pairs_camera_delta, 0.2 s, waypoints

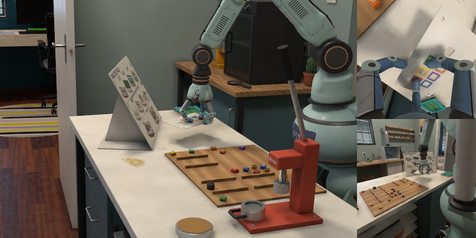R 74 12 1944, -3 95 31, -72 -24 65, 44, tips 0 -29 132, 26 15 132, -26 14 133. Base. Camera 590, 2 -96 -26

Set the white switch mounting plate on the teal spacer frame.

position x=-10 y=-29 z=+106 rotation rx=-2.2 ry=+47.6 rz=+14.6 grip=-14 thumb thumb_x=+0 thumb_y=+0 thumb_z=+0 index index_x=-4 index_y=-2 index_z=-2 middle middle_x=+4 middle_y=-1 middle_z=-2 | base forward=+0 left=+0 turn_left=+0.0
